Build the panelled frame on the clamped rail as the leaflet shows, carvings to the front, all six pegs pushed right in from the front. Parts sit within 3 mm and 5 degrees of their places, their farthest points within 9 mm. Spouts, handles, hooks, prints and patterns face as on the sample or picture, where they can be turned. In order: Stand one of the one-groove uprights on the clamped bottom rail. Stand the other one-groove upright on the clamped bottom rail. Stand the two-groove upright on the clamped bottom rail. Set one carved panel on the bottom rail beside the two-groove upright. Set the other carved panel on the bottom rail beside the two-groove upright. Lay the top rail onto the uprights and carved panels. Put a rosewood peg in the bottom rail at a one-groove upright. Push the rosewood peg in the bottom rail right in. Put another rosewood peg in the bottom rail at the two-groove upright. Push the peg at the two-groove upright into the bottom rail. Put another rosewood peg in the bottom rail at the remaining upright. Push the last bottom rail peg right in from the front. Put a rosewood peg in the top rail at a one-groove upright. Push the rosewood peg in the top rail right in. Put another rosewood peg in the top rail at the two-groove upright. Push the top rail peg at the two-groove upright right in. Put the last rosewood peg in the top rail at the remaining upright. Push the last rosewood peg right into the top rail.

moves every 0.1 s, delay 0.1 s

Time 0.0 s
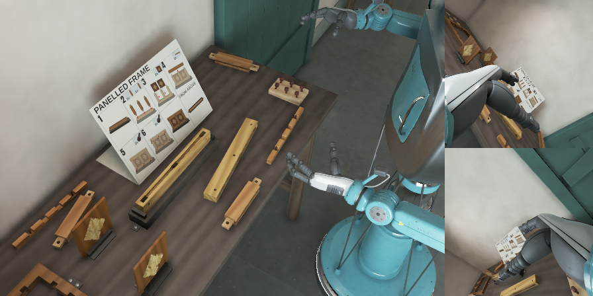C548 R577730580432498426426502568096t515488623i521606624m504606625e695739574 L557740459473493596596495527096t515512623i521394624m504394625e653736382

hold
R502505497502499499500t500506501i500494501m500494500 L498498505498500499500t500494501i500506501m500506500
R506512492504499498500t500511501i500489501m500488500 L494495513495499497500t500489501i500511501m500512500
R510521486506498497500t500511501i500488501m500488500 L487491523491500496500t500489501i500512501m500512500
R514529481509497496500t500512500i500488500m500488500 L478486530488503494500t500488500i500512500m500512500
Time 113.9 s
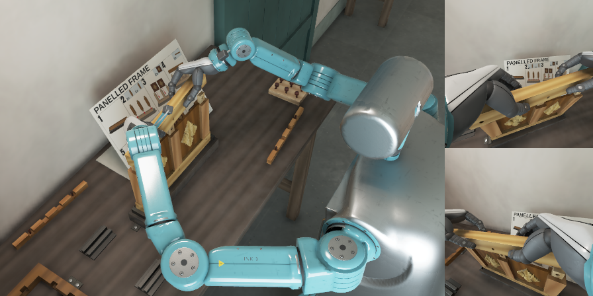C548 R471734501463567436415503552024t515528624i521566625m504567625e572740525 L455736475540574554585493447024t515475624i521436625m504436625e481723371

R501503500501505505500 L496501503501505505500
R501501500
R501500500
hold
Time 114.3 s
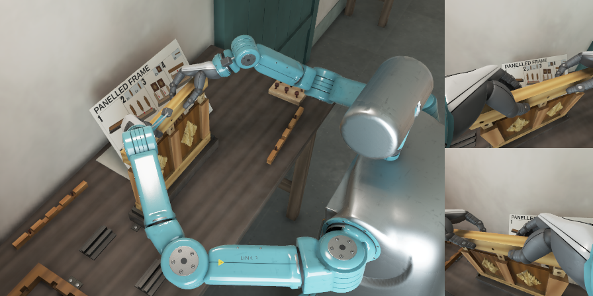C548 R471735501456566439418498557024t515528624i521566625m504567625e575744526 L454737476539576553582498443024t515475624i521436625m504436625e481723372

hold
hold
hold
L500499499
L501499499
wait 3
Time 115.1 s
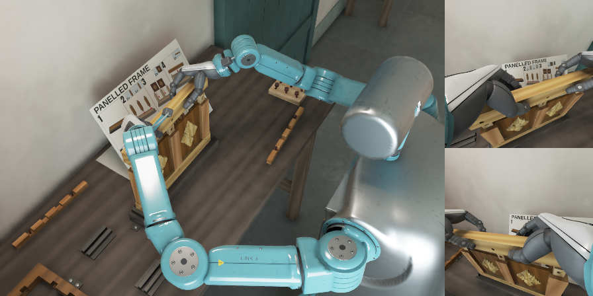C548 R472735501456566439417498556024t515528624i521566625m504567625e575744526 L454736476539575553582497443024t515475624i521436625m504436625e481723372

R499503500 L500503499
R499507500 L499507499500500501500
R499509500 L499508499
R500507501500500501500 L500506500
R502504502 L501504502
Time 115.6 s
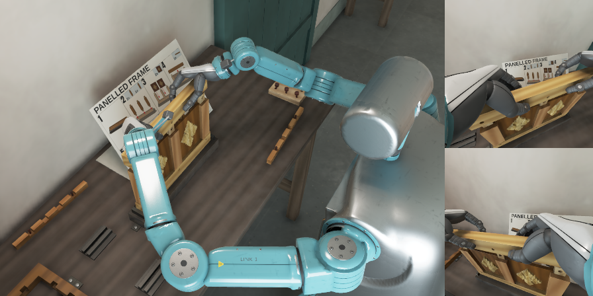C548 R471738501456566438417498556024t515528624i521566625m504567625e575745525 L454739476538576553582498443024t515475624i521436625m504436625e481725371

R503503504 L503503503
R503503503 L503504503
R502504502499501500500 L502505502499501500500
R501504501 L501504501498501500500
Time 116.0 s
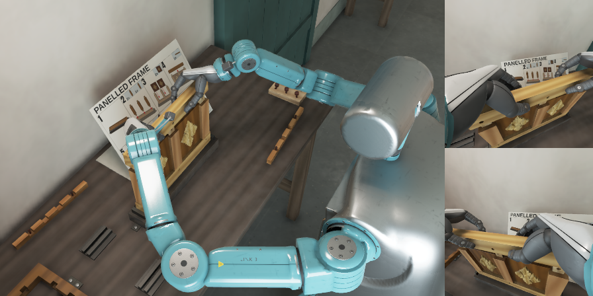C548 R472740502456565439417497556024t515528624i521566625m504567625e576747526 L455740477538576553582498443024t515475624i521436625m504436625e481725371

R501504501498500501500 L500503500498500501500
R501504501498500501500 L500503501498500501500e500496500
R500503501498500501500 L500503501
R500502501499500501500 L500501500499500501500
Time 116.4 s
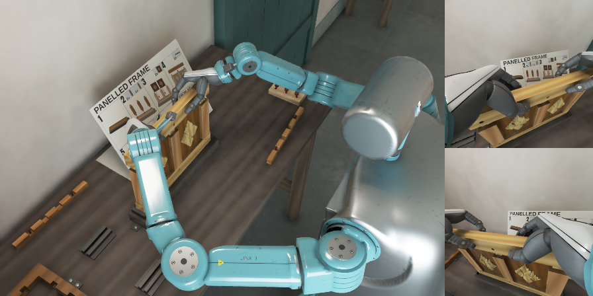C548 R472742502455563437418498557024t515528624i521566625m504567625e578749526 L455742477538578551582498443024t515475624i521436625m504436625e481725372

hold
hold
R500499500
R500500500 L500500500
R500504500 L501504499
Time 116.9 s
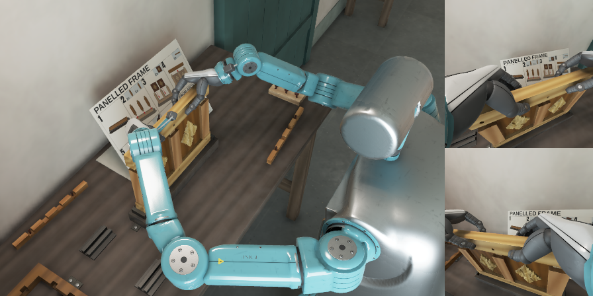C548 R472742502454562437418498557024t515528624i521566625m504567625e578750526 L455742477537578550582498443024t515475624i521436625m504436625e481724372

R500509499 L501509498
R501511499500499500500 L501512498
R501511500 L501510499m501506498
R500508500 L501509499
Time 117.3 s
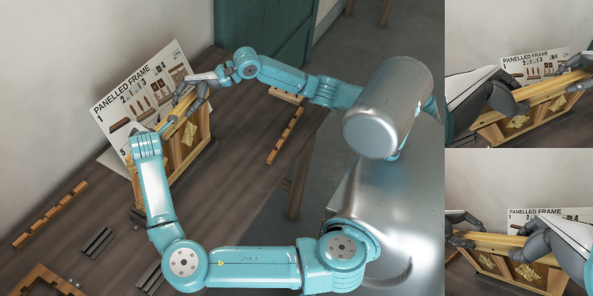C548 R472745502455562436417498556024t515528624i521566625m504567625e579751525 L455745477537578550582498443024t515475624i521436625m504436625e481726371

R500506500 L500507499
R500503500 L500504500500500500500
hold
hold
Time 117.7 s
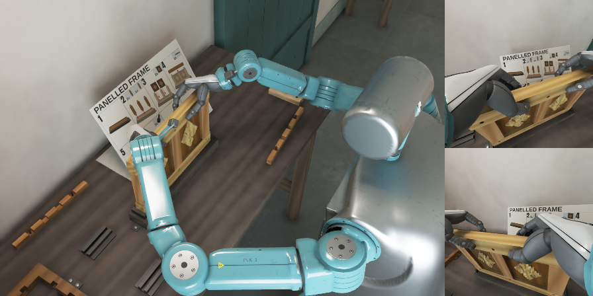C548 R473747502455562436417497556024t515528624i521566625m504567625e579753525 L455747476537578551582498443024t515475624i521436625m505436625e481727371

Rt500507499i500495499m500498500 Lt499494499i500503499m500503499
Rt499500500i500500501m500500501 L500503500t500501500i500501500m500501500
Rt500499500i500501500m500501500 Li500499500m500499500
Rt500499500i500502500m500502500 Lt500501500i500498500m500498500
Rt500499499i500502499m500503499 Lt500502500i500498500m500497500
Rt500498500i500503500m500503500 Lt500503500i500497500m500497500
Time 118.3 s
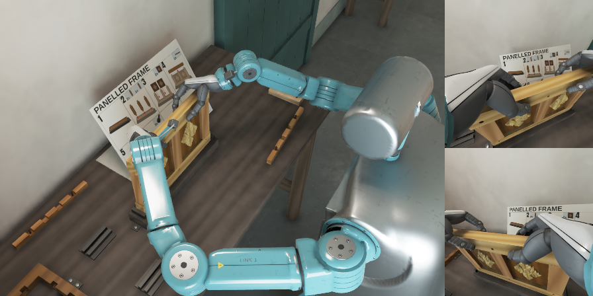C548 R473748502455562436417498556028t515525625i521568626m504568625e580753525 L455748476537578550582498443028t515477624i521435625m505435625e481727371

Rt500491500i500508500m500508500 Lt500508500i500491500m500490500
Rt500490500i500509500m500509500 Li500489500m500489500
Rt500493500m500506500 Lt500504500
hold
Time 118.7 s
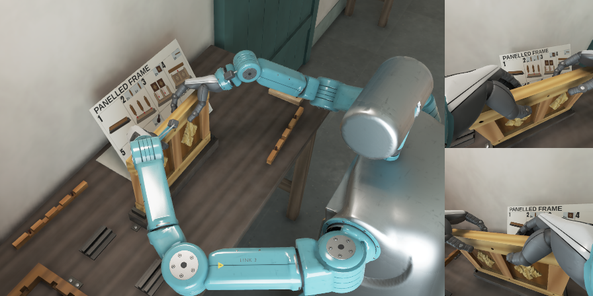C548 R473748502455562436417498556042t515518625i521575626m504576625e580753525 L455748476537578550582498443043t515484624i521426625m505426625e481727371

hold
Li500499500
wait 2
L500499500
R500499500
hold
